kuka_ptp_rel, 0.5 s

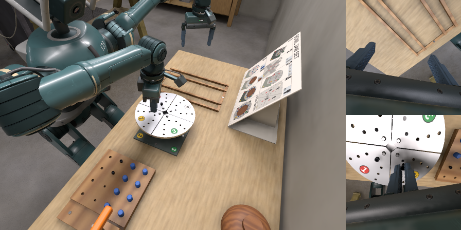R joints 126 20 -103 105 -57 83 -122, 370 -30 147, 0 0 -100, 35 -94 0, 8. L joints 149 65 -125 105 -63 104 158, 380 349 203, 0 1 -100, -84 -54 -1, 106. Torso joints 256. Base. Camera 592 -429 617, -24 62 -75, 91 41 5

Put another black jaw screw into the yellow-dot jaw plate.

R: PTP_REL {A1 -0.75, A2 -0.20, A3 -0.39, A4 0.53, A5 -0.84, A6 -0.78, A7 0.43}
R: GRIP(0.0)
